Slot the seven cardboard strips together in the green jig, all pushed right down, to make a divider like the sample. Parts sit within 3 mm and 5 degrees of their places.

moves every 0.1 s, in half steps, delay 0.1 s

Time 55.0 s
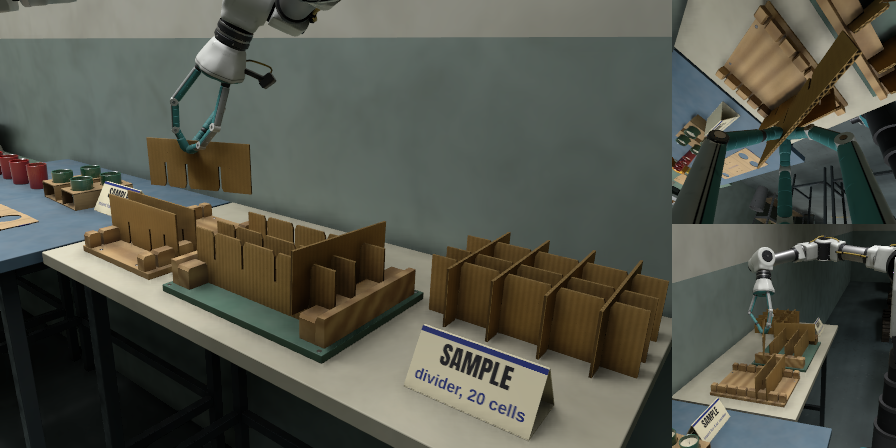C517 R434541499456588515468500405000t500493698i504504698m497504698e492473402

R575500428500448500500
R575500428499448498500e513504468
R575500428499448498500
R574500426499448498500
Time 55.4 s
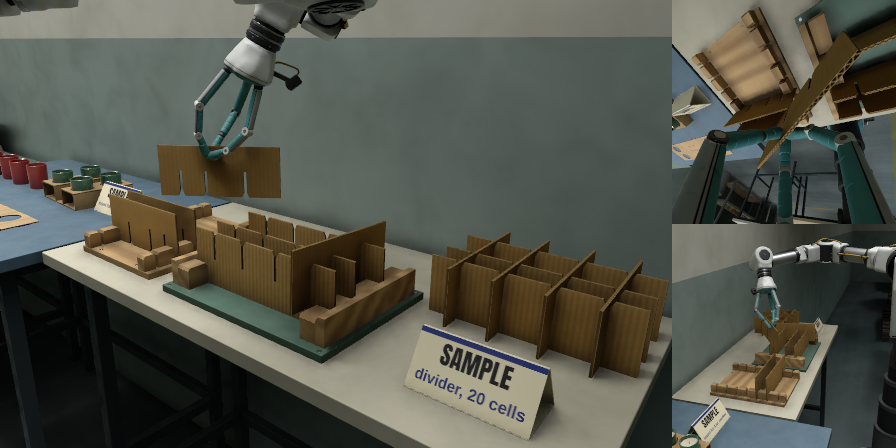C517 R446542487453588503495501400000t500493698i504504698m497504698e495476396

R574500429498448501500
R573502427498448501500
R573502427499448498500
R573500427499448498500
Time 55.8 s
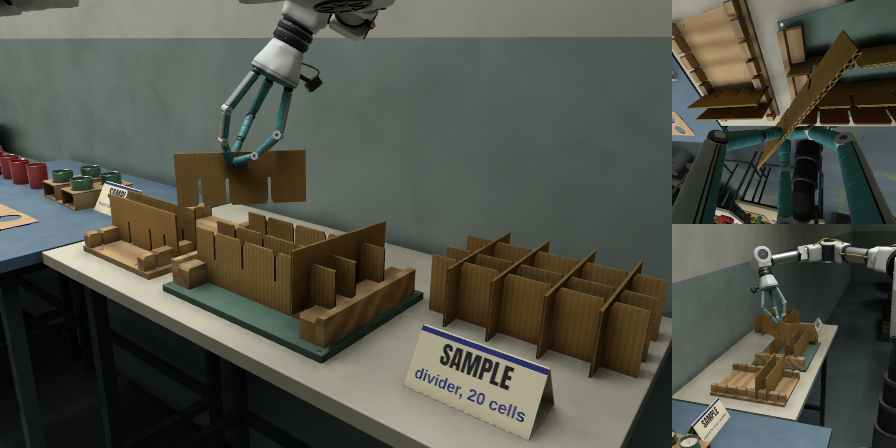C517 R458542475454588490522500402000t500493698i504504698m497504698e497476393

R573500427499448498500
R573500427499448498500
R573500427500448500500e507490477
R571500428500450500500
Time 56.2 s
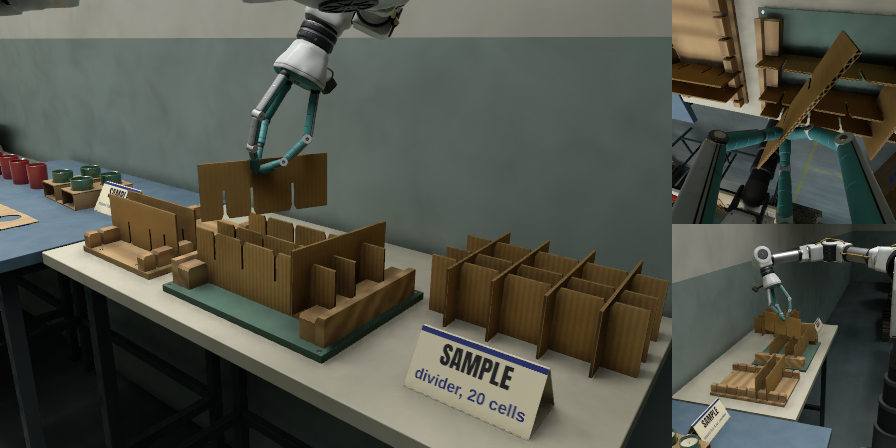C517 R470543463459589478548500412000t500493698i504504698m497504698e498476389

R567498430500452500500
R563498435499454498500
R551498445499462498500
R536500459497472499500
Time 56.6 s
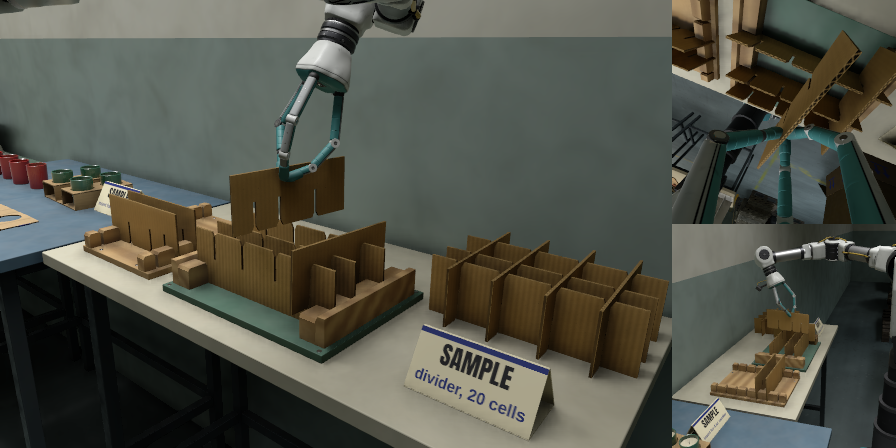C517 R481543451466589469568501427000t500493698i504504698m497504698e499474385

R520498476497482499500
R509498488
hold
hold
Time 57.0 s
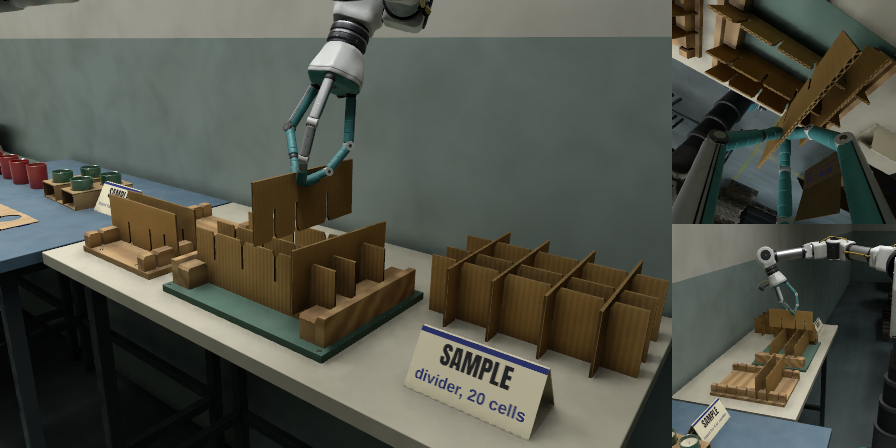C517 R486543446470588464577500436000t500493698i504504698m497504698e500473383

hold
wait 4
R496496500502500499500
hold
hold
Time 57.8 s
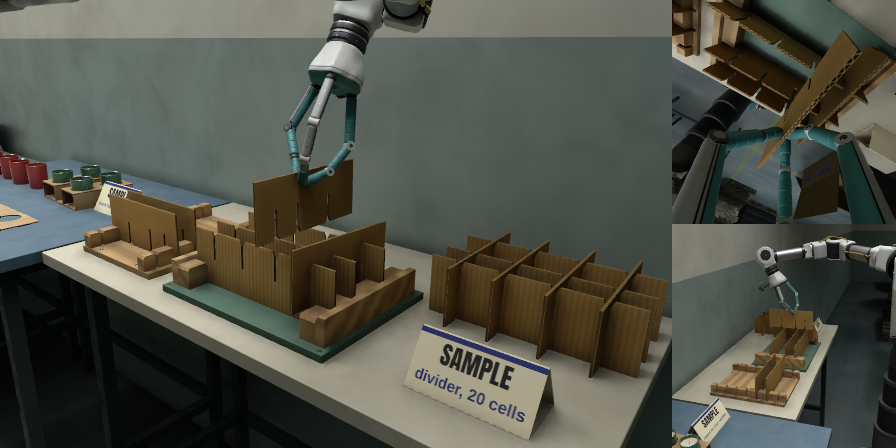C517 R487543445471588463578499437000t500493698i504504698m497504698e500473383

hold
R496512500498502501500
R496526500
R496538500
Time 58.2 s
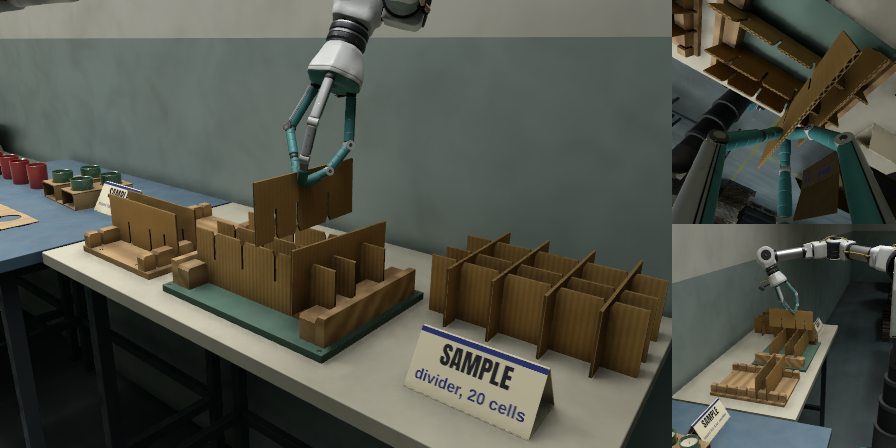C517 R487543446471589464577500437000t500493698i504504698m497504698e500473383

R496544500t500522491m524482486
R497554499
R497562499
R497562499
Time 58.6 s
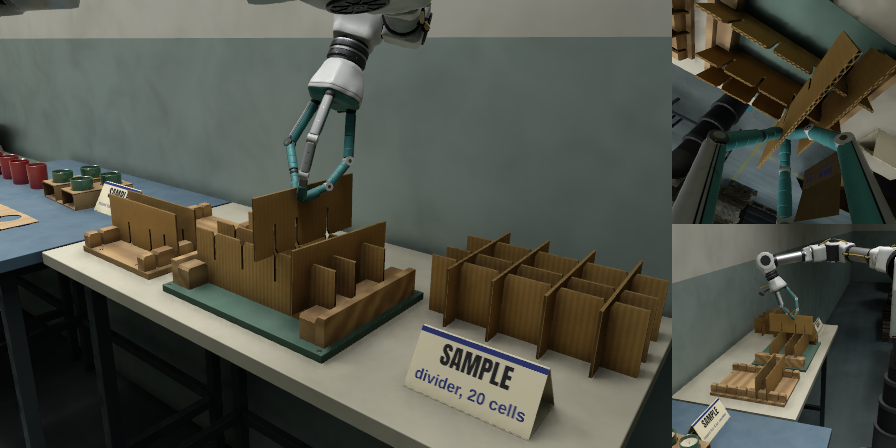C517 R486550446470588463577500436000t500493698i504504698m497504698e500476384

R497556499
R496550498m526483485
R496544498
R497536499e499514503
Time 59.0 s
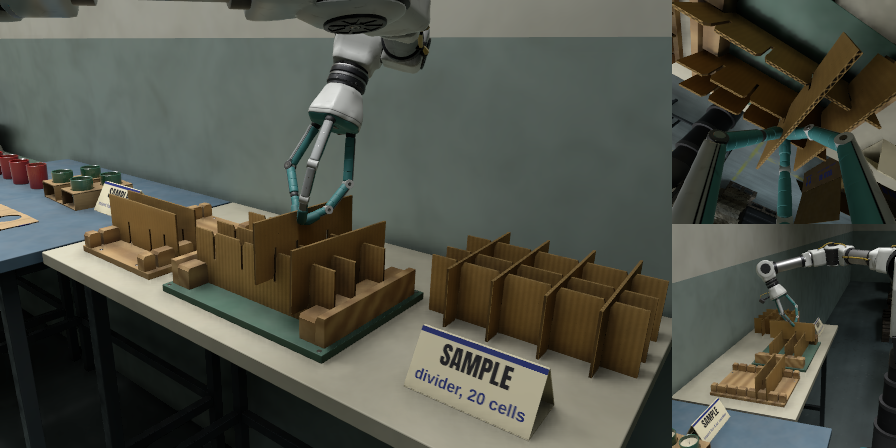C517 R486558446470588463577500436000t500493698i504504697m496504698e500481384

R497534499e499512506
R497522499
R497512499
hold
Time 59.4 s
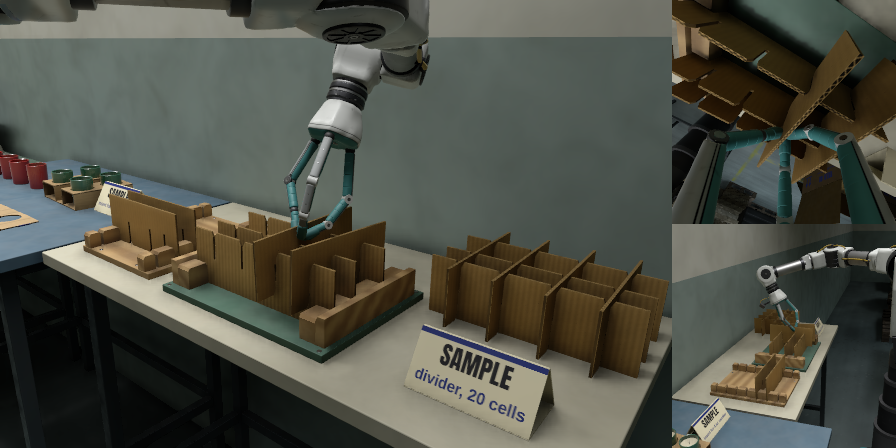C517 R486564445470588463577500436000t500493698i504504697m496504698e500483385

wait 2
Rt500517493i481488491m520487490
R499496498t500506498i494496497m507496497
Rt500499500i501500500m499500500
R501494497t500499500i501500500m499500500
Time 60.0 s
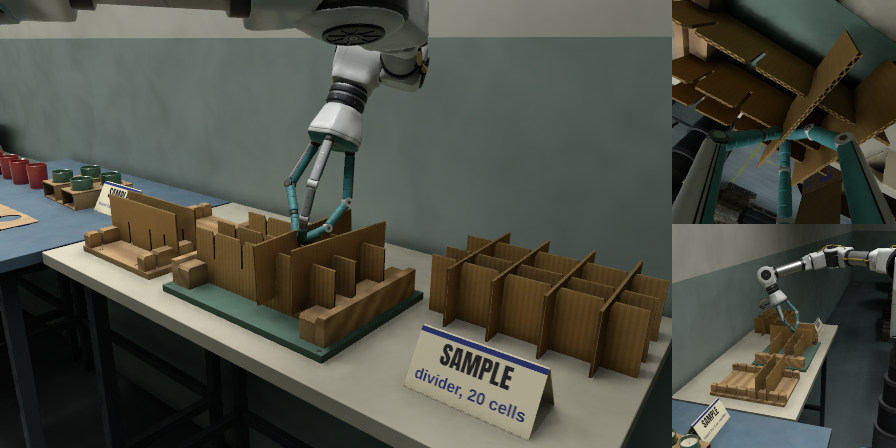C517 R486565445470588463577500436000t500492698i504504698m496504698e500483385

Rt500498500i501500500m498500500
R499488498t500498500i502501500m498501500
R497474499t500495500i505503500m494503500
R496456500t500492500i507504501m491504500
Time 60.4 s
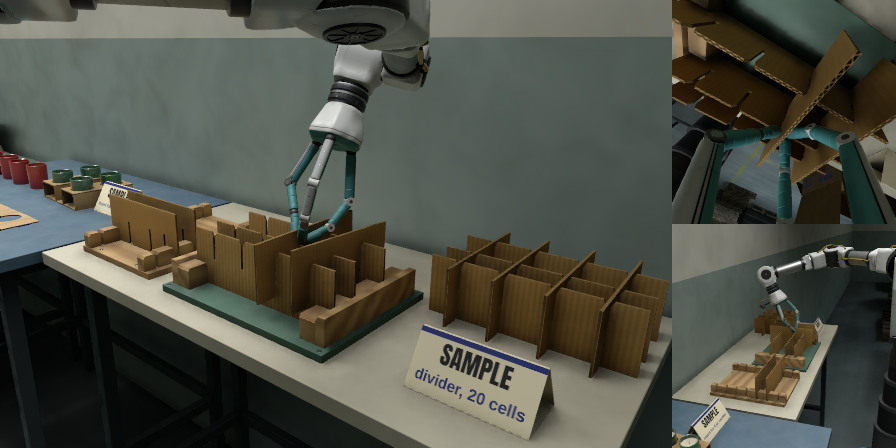C517 R487564445470588463577500436005t500489699i506505698m494505699e500482384

R484432508503494498500t500494500i507503501
R470416516509486495500
R451424528513474490500i503501501
R434446534518466487500t500500501m499500501
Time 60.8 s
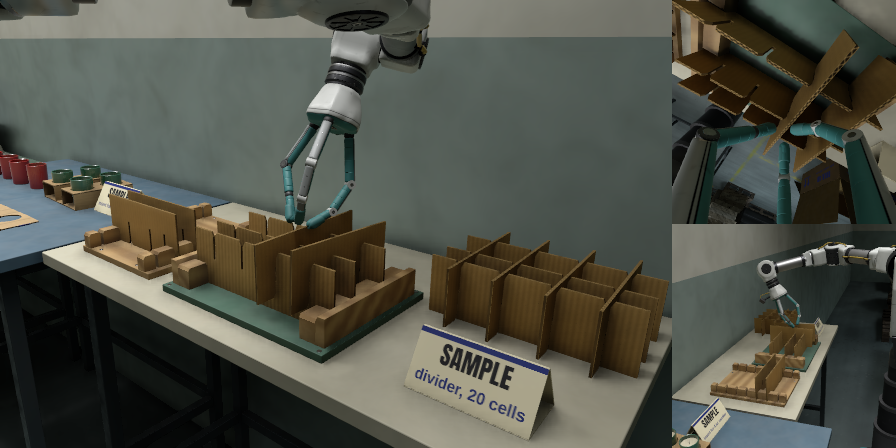C517 R486558446471589464578500437021t500482699i513509699m486509699e500479384

R424472540520460487500
R420488542523458488500
R421496544524456490500e492484521
R420500542526456489500e492486521
